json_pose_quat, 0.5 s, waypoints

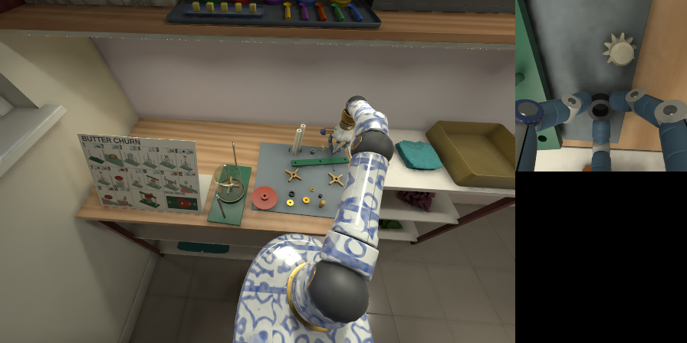R 678 -175 27, 0 0 -100, 90 -43 0, 20, tips 0 -19 145, 16 8 145, -15 9 145. Base. Camera 13 156 737, 58 4 -81, 7 -100 0
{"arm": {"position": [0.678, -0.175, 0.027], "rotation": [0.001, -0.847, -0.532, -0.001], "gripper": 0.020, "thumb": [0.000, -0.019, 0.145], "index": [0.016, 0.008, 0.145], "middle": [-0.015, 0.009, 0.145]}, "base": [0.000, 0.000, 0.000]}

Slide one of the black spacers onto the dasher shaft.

{"arm": {"position": [0.678, -0.175, 0.048], "rotation": [-0.002, -0.844, -0.536, 0.000], "gripper": 0.006, "thumb": [0.000, -0.013, 0.143], "index": [0.008, 0.004, 0.141], "middle": [-0.008, 0.004, 0.141]}}
